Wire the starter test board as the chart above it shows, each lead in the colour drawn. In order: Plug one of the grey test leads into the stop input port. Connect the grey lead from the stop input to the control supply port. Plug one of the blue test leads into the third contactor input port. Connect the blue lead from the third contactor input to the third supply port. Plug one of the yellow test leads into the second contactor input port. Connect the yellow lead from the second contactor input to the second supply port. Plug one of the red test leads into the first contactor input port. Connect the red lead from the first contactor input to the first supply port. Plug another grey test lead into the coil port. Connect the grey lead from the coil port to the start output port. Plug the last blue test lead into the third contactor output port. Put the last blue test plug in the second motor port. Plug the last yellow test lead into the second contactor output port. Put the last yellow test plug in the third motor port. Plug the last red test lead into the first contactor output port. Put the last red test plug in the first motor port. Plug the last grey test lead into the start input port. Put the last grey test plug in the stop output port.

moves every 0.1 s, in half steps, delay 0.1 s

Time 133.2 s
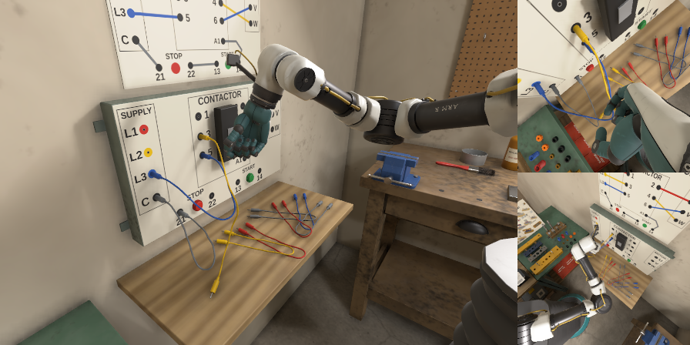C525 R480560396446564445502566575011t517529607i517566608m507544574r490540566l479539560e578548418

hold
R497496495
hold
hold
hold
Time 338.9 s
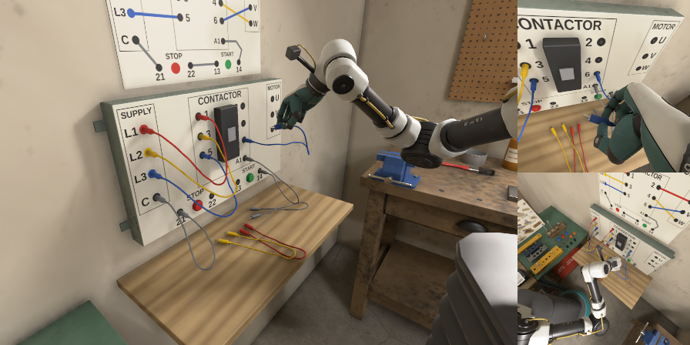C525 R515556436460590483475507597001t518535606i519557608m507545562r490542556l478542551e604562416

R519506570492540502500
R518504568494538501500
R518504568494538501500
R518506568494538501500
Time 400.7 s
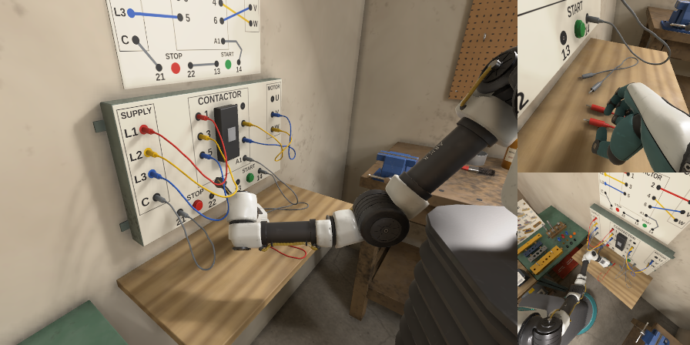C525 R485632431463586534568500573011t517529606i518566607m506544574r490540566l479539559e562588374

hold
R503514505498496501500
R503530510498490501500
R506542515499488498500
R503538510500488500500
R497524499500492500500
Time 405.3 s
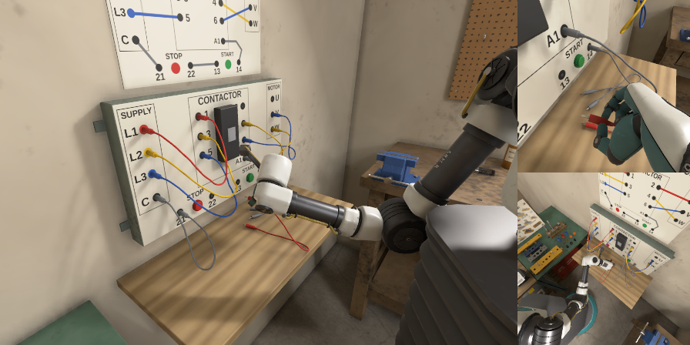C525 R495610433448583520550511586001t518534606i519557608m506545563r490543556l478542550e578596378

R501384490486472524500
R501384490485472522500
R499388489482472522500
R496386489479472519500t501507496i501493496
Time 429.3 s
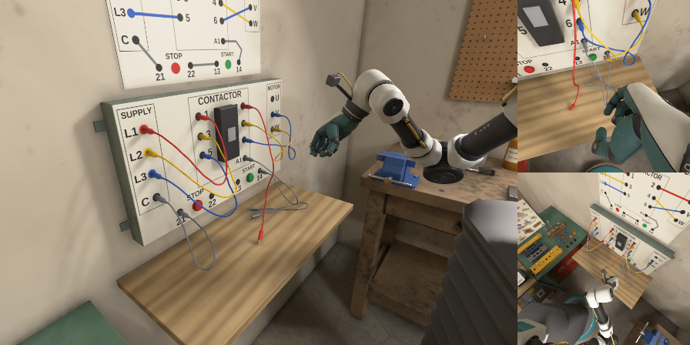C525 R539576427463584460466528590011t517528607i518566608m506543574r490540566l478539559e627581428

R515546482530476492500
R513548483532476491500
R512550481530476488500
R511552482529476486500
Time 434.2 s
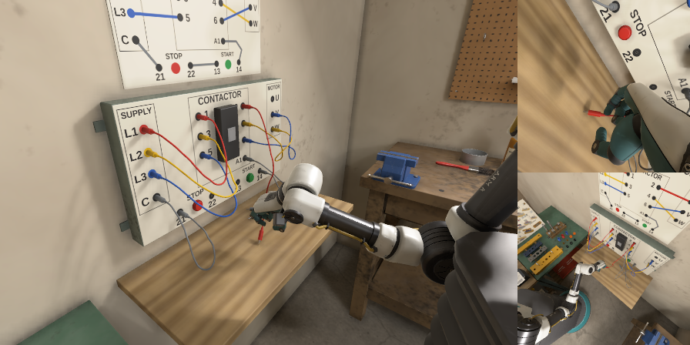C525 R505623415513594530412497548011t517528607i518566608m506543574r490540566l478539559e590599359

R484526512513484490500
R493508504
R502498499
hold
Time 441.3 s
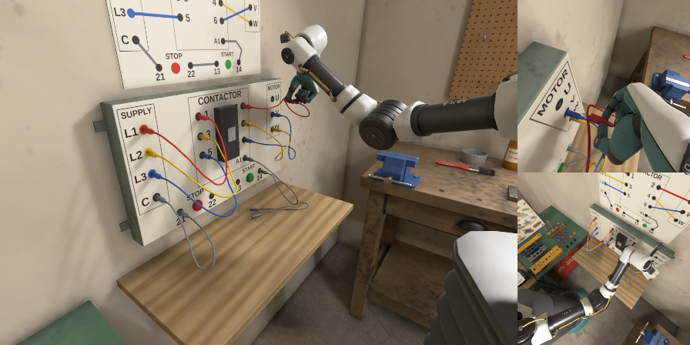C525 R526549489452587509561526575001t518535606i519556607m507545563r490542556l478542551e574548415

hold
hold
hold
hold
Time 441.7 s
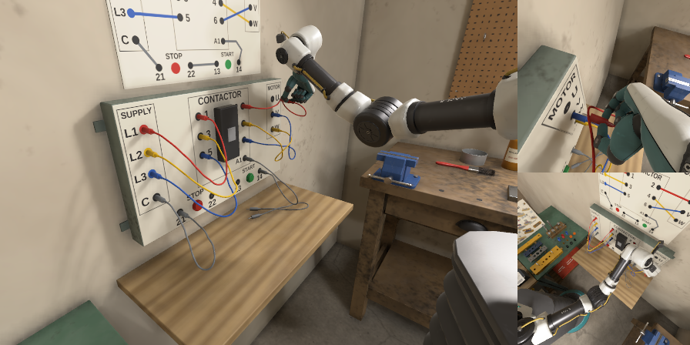C525 R523549491452587510561526575001t518535606i519556607m507545563r490542556l478542551e572546414

hold
R502494495
hold
hold
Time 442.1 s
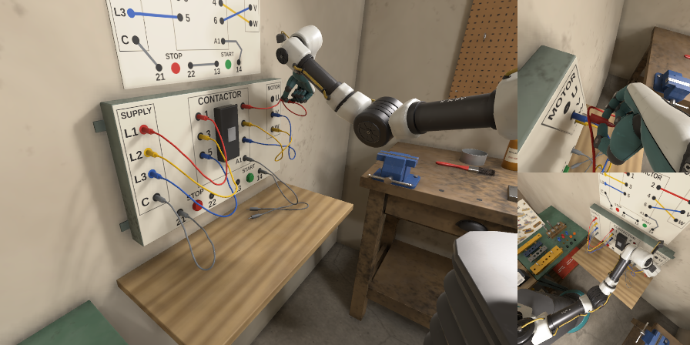C525 R523549491452587510561525575001t518535606i519556607m507545563r490542556l478542551e572546414

hold
R492500507
R479502516500502500500
R474504519
R478502515501502502500
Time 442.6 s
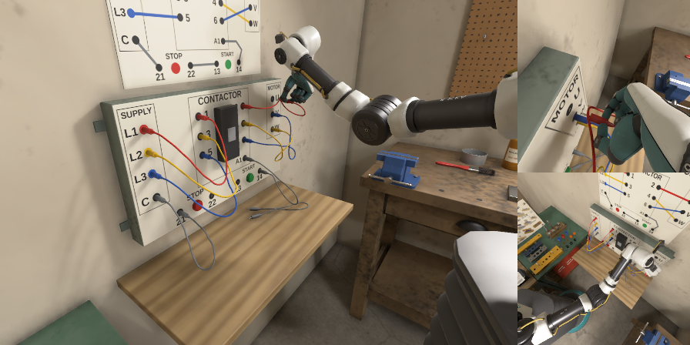C525 R521550493452587510562526574001t518535606i519556607m507545563r490542556l478542551e569544413

R487500510
R493496504
R498494501
R501496497
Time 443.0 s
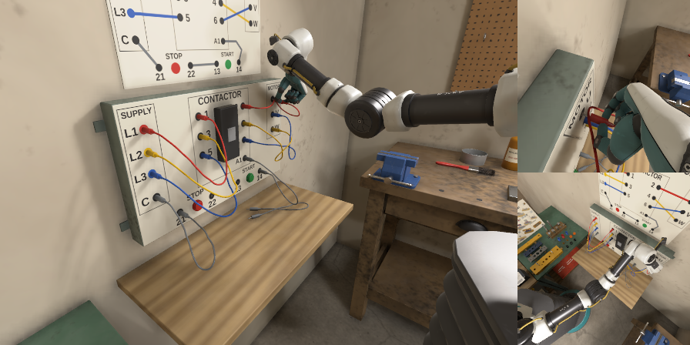C525 R517550496452587510562526574001t518535606i519556607m507545563r490542556l478542551e565540412

hold
hold
R502490499
R500484500
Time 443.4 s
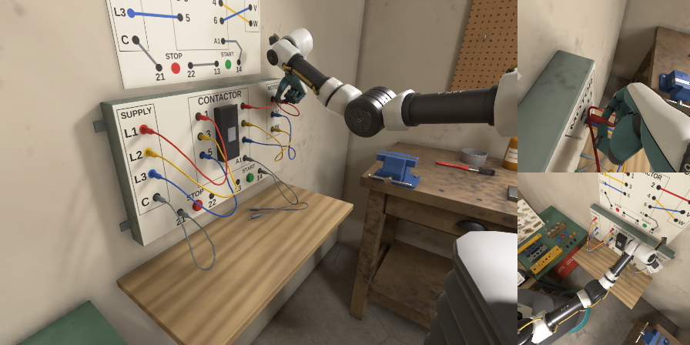C525 R517550496452587511562526574001t518535606i519556607m507545563r490542556l478542551e565540412

R497484502
R494492501
R490494503
R489496504
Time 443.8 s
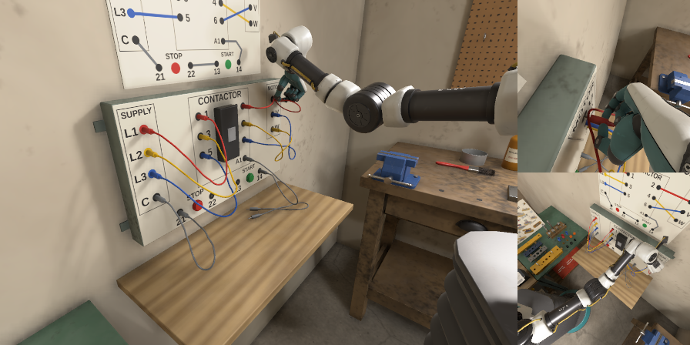C525 R517549497452587510562526574001t517535606i519556608m507545563r490542556l478542551e564537411

hold
hold
hold
R497496499500500500500t503515492i503485491r499501500
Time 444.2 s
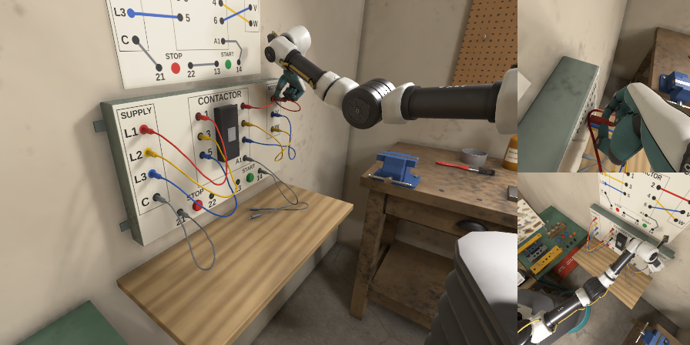C525 R516549498452587510562526574001t516535606i519556608m507545563r490542556l478542551e562535411

R498496497t502511494i502490494m500500502r500500501l500499501
R500496496t502504498i501499498m500499507r500499503l501499503
R503498494t501498501i499505500m500499507r500498508l501498507
R509500488t501497501i499506500r500499505l501498506
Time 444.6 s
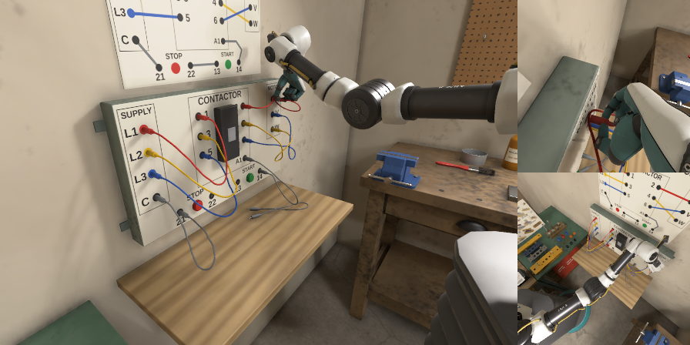C525 R516549498452587510562526574001t516535606i519557608m507544566r490542557l478541552e563535411

R515504482t501497500i499505500m499500506
R513502483t501498500i500502500m500500502r500500502l500500502
Rm500500502l500500502
Ri500499500m500500502r500500502
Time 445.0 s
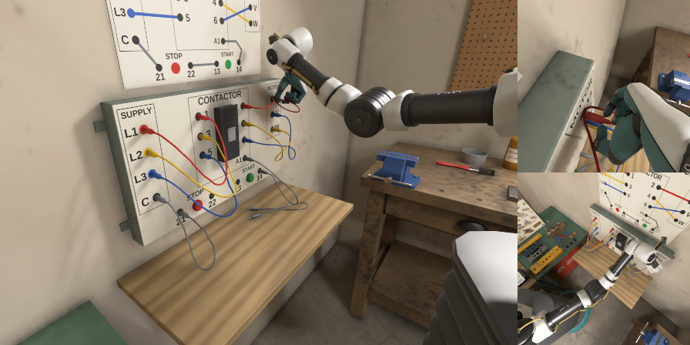C525 R517550496452587511562526574007t518531606i518563608m506543573r490541563l479539558e565540412

Rt500505500i501495500r500500502
Rm500500501
Ri500495500
Ri500495500
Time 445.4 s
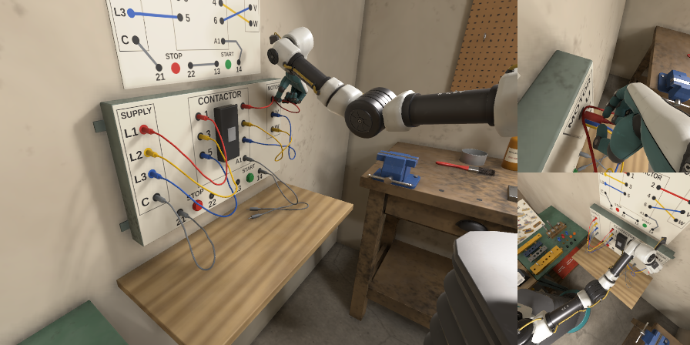C525 R518550495452587510562526574002t518535607i519559608m506543574r490541566l479539560e565540412

Rt500499499i500498499
Rt500503497i501495497m500500498r500500498l500500498
Rt500505497i501494497m500500497r500500497l501500497
R497496499t501505498m500500497r500500497
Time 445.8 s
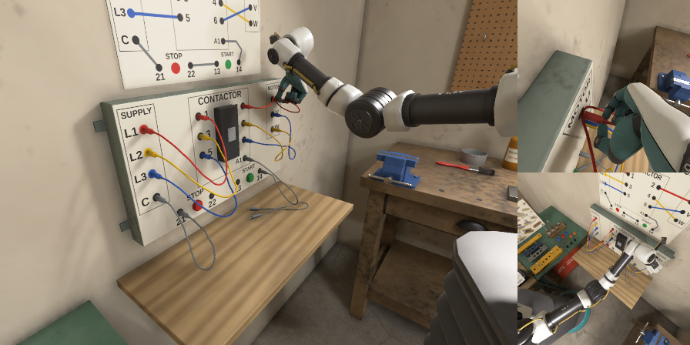C525 R518550495452587510562526574000t517535606i519556607m507543574r490541566l478539559e565540412

R494496501m500500497r500500497l501501497
R489496504t501505498i501495498m500500497r500500497
R485498506t501507497i501494497m500500497r500500497l500500498
R482498508t502508496i502492496m500500497r500500497l500500498
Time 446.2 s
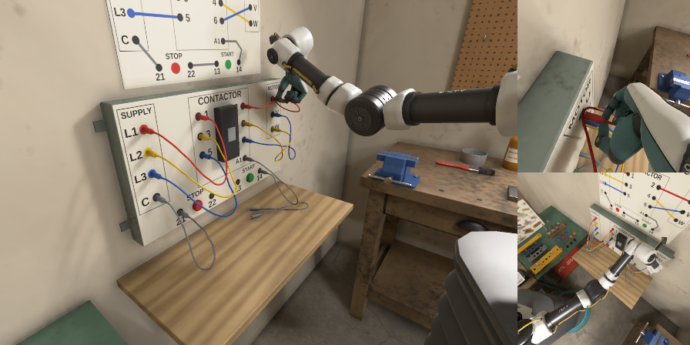C525 R518550496452587510563526574000t517536605i519555607m507543570r490541562l479540556e564539411

R480500509t503509496i502491496m500500497l500500498
R479498507t504510495i502490495m500500497r500501497l500501498
Rt504512495i501488494m500500497l500501498
Rm500501498
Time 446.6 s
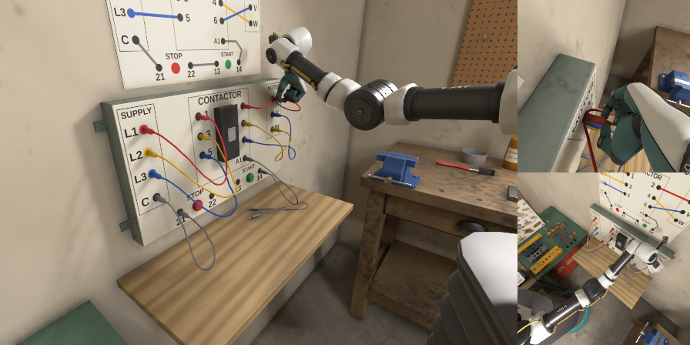C525 R517549497452587511563526573000t513537604i522555608m507543566r490541558l479540553e562535411

Ri499488493m500501498r499501499l500501499
Rm500501499l500501499
hold
R492500498t507510496i502489494m500500501
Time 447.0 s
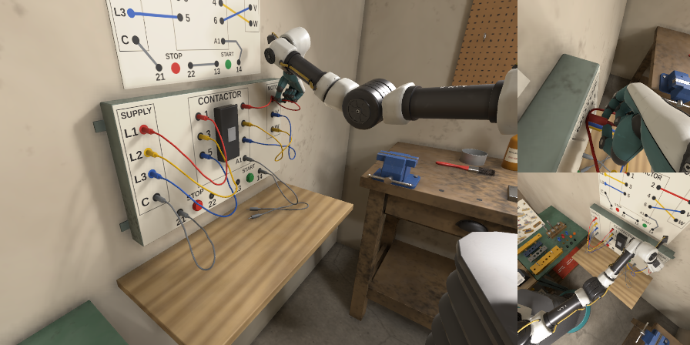C525 R516549497452587511563526574000t511537604i519556608m507545563r490542557l478542551e562535411

R494500497t507504499i501496497m500499505r500499504l501499503
R497500495t505497501i499504499m500501507r500498508l501497505
R499498494t505495502i498506500m499501508l500498504
R503498494t506495502i499506500m499500506
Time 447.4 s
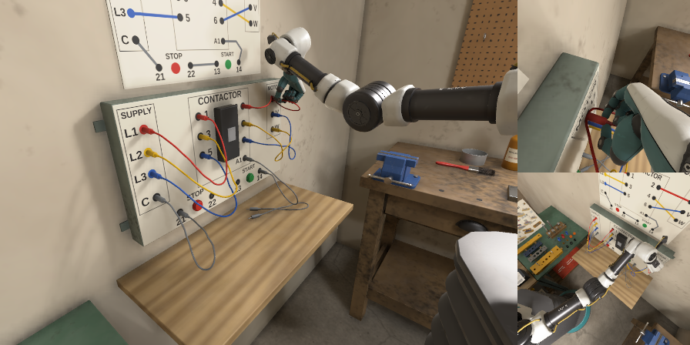C525 R516550497451587511562526574001t513535605i519558607m507545569r490540562l479540555e563536411

R512498489t505496501i499504500m500499504r500500502l500500502
R516496484t501499500i499501500r500500502
R514496488m500500502
Rt499501500i500499500l501500502
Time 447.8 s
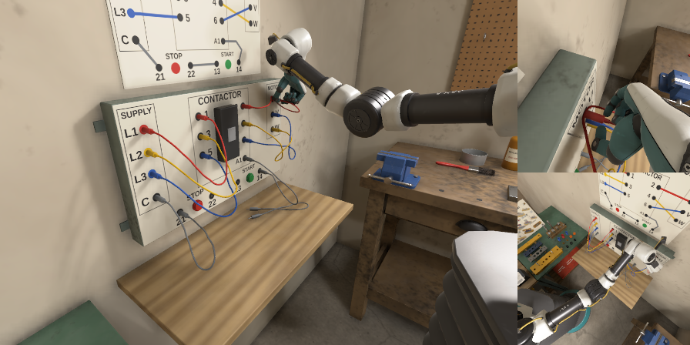C525 R517550496452587510562526574008t519531606i518563608m506544574r490540565l478539557e565540412

Rm500500501
Rt500505500i501495500
hold
Ri501495500
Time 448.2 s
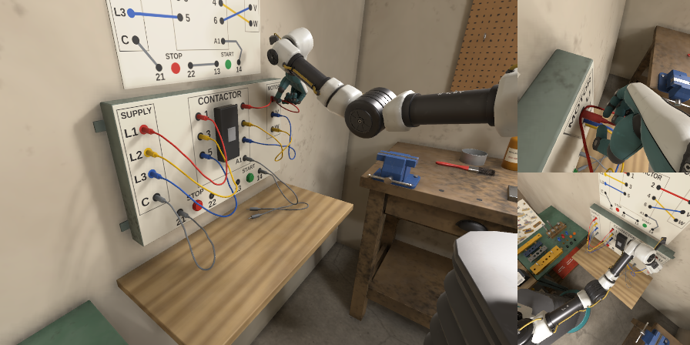C525 R518550495452587510562526574003t518534606i518560608m506544574r490540566l479539559e565540412

Ri500495500
Ri500495500
Rt500497500i501495500
Rt500500499i501497499
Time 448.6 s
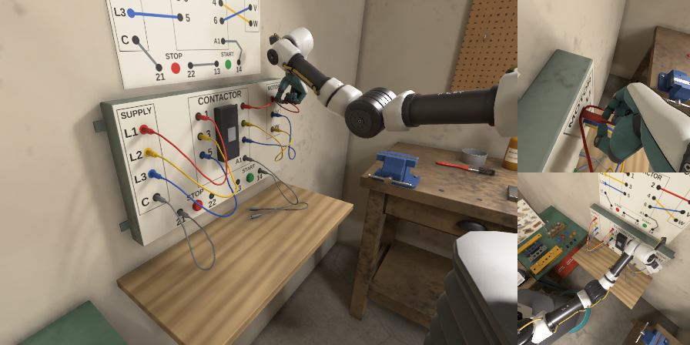C525 R518550495452587510562526574000t518536607i519555608m506544574r490540566l479539559e565540412

Rt500505498i501495497m500500497r500501498l500500498
Rt501507497i501494496r500500497
Rm500500497l501500497
R501496497m500500497r500500497
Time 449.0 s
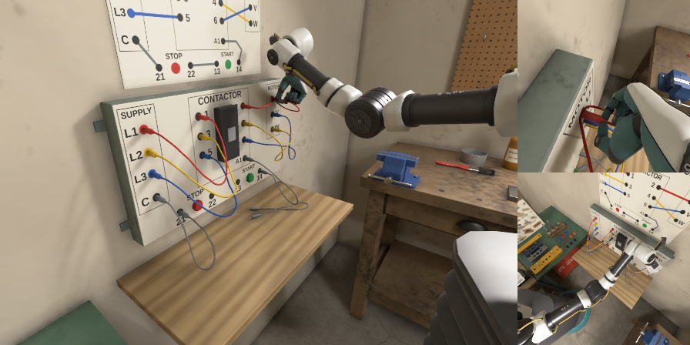C525 R518550495452587510562526574000t518536606i519553608m506544572r490540564l479539557e565540412

R496496500t500505498m500500497r500500497l501501498
R490496503m500500497r500500497l500500498
R487496505t501506497i501494496m500500497r500500497l500500498
R483496507t502507497i501492496m500500497l500500498
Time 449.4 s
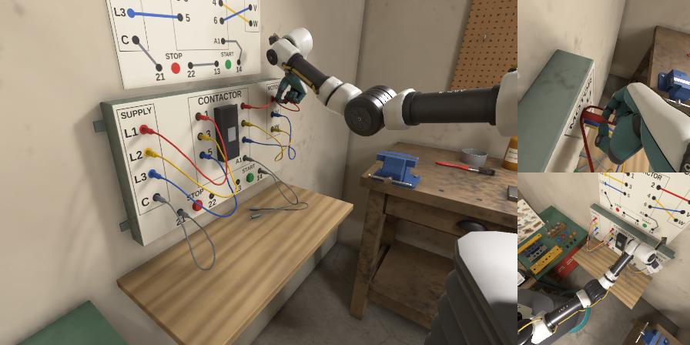C525 R517550496452587510563526573000t517537605i520553607m506544568r490540561l479540554e564539411

R480498509t502509496i501491495m500500497r500501497l500501498
R478498510t502510496i501490495m500500497l500501498
Rt503511495i502489494r500501498
Rt503512494i500488493m500501498r500501499l500501499
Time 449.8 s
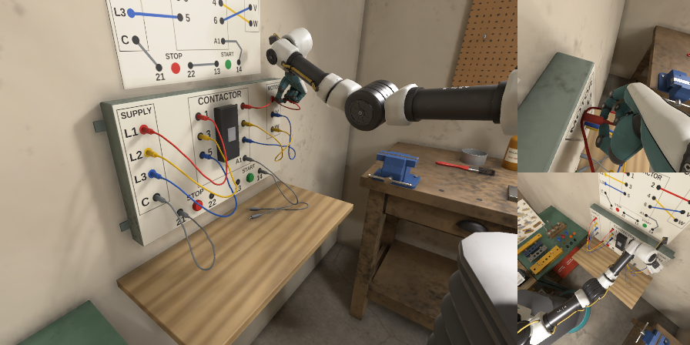C525 R517550497452587511563526573000t514537605i522553608m507544564r490541558l478541552e563536411

hold
R487496501r500501499
hold
hold
R484496504
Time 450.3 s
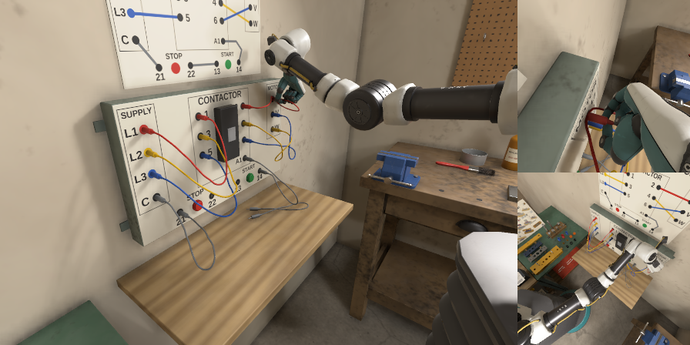C525 R516550497452587511563526573000t512538603i519553608m507545563r490542556l478541551e562536411

R482496505
hold
hold
R488496502r500501500
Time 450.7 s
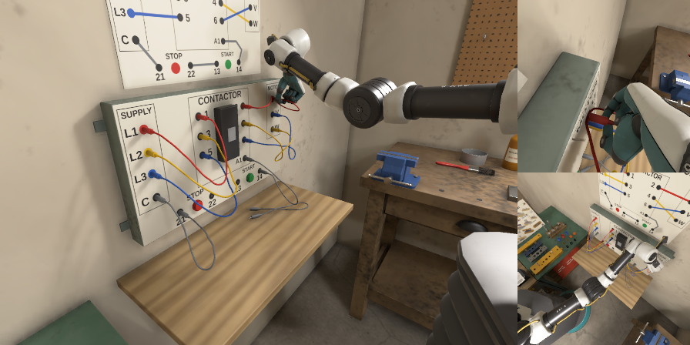C525 R516551497452587511563526573000t511539603i519553608m507545563r490542556l478541551e562535411

R492494498t507505499i502494495m500500502r500500501l500499501
R497494495t506497502i500504499m500499504r500499503l500499503
R501494493t505492504i499510500m500500508r500498508l501497506
R498492497t505491503i497511500m500500506r500499506l501498507
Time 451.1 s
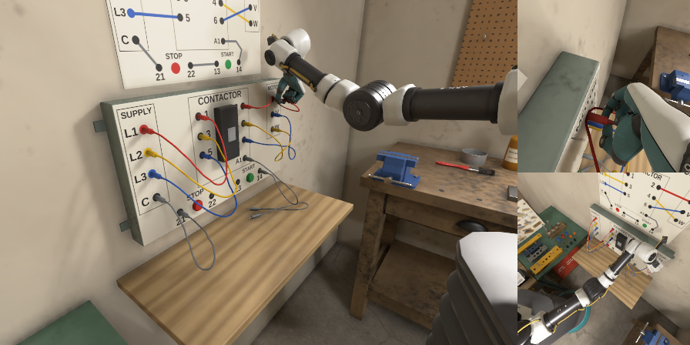C525 R516551497451587511563526574000t512538603i520555608m507544565r490542558l478541552e563537411

R496490500t505492502i498509500m500500508r500499504
R492486502t502497500i499503500m500500504r500500504
R495488503t501500500i500499500m499500504r500500504
R497492499m499500503r500500502
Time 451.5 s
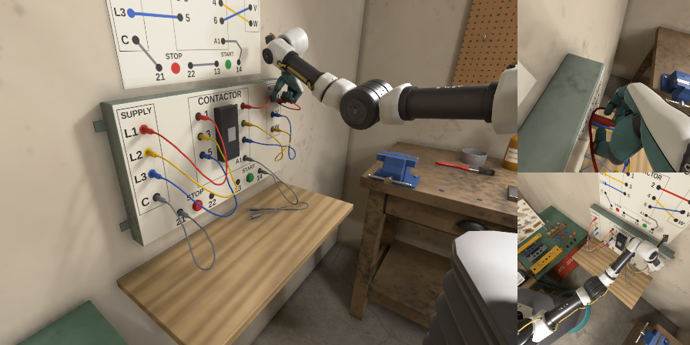C525 R514549498452587510562526574012t518528607i517566608m507544573r490540565l479539559e561534411

Ri500499500m500499502
Rr500500499
Rt500505500i501495500
Rm500500499
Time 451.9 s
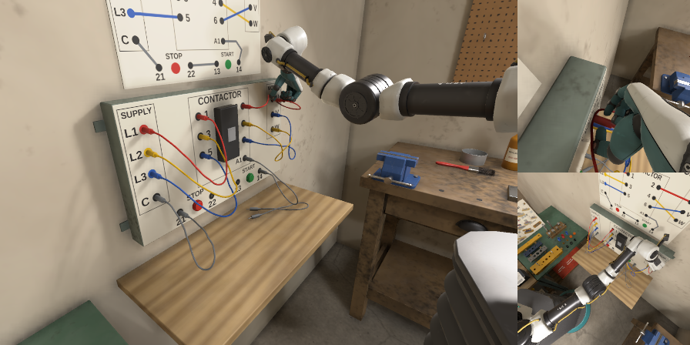C525 R514549499452587510562526574010t518529607i517565608m506543575r490540566l479539559e561532410

R502496496i501495500
Ri500495500
Rt500497499i500495500
Rt500498499i500499499
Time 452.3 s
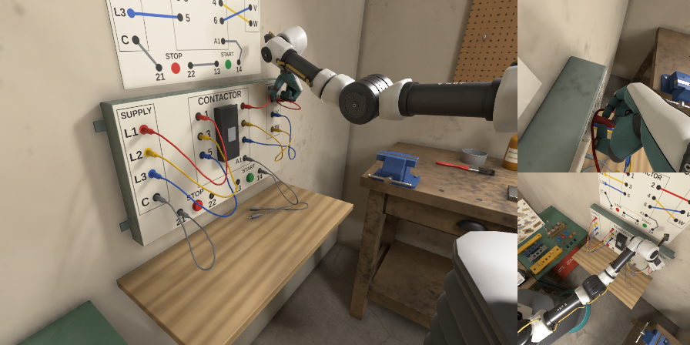C525 R514549499452587510562526574003t518533607i518559608m506543574r490540566l479539559e561532410

Rt501508496i502492495m500500499r500500499l500501499
Rt502517492i503485490m500500497r500500497l501501498
Rt503522488i504481487m500500497l501500497
Rt503521488i504480487m500500497r500500497l501500497
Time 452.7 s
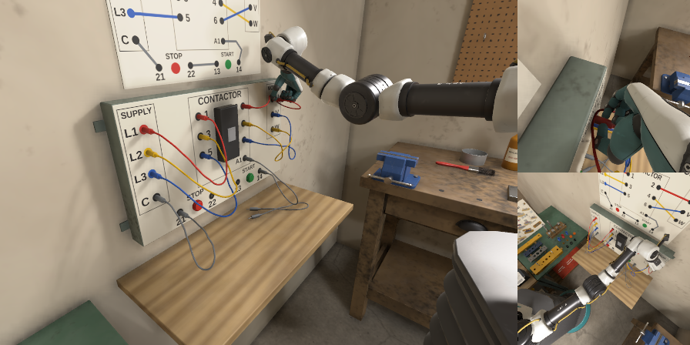C525 R514549499452587510562526574000t518535605i519557607m506543572r490540564l479539558e561532410

Rt503521487i504480486m500500497r500500497
Rt503521487i505479486m500500497r500500497l500500498
Rt503522486i505479485m500500497r500500497l500500498
R506496494m500500497r500500497l500500498
